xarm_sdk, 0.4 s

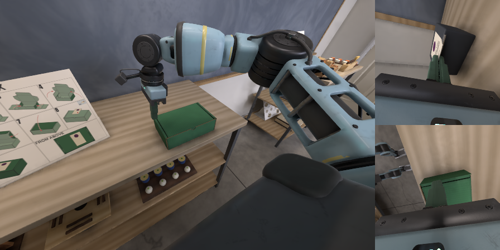R 559 -116 147, 0 14 -99, 100 -1 -1, 0. L 697 701 81, 98 9 -19, -19 -1 -98, 0. Base. Camera 186 -42 431, 64 -37 -68, -50 -87 0
right.set_servo_cartesian([558.5, -115.6, 147.1, -179.7, -8.0, 89.6])
right.set_gripper_position(0)
left.set_servo_cartesian([697.3, 700.8, 81.4, -100.8, 0.4, -84.8])
left.set_gripper_position(1)
base.move(0.0, 0.0, 0.0)

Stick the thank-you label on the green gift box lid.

right.set_servo_cartesian([558.8, -115.0, 146.9, -179.7, -7.9, 89.6])
right.set_gripper_position(2)
left.set_servo_cartesian([691.9, 699.9, 101.0, -101.4, 0.4, -84.8])
base.move(0.0, -0.1, 0.0)
